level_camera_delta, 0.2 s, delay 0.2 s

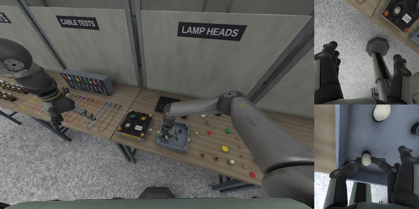R 74 756 372, 1 100 0, 100 -1 6, 17, tips 0 -19 144, 23 79 145, 0 16 146, -23 77 145. L -383 411 285, 0 100 -1, 98 0 18, 126, tips 0 76 145, 23 -74 147, 0 -74 147, -23 -74 147. Base. Camera 801, 0 73 69, 100 0 0

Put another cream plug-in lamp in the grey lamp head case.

R500500500500500500510t500493500i500502499m500507500r500502499 L500500500 B500500500
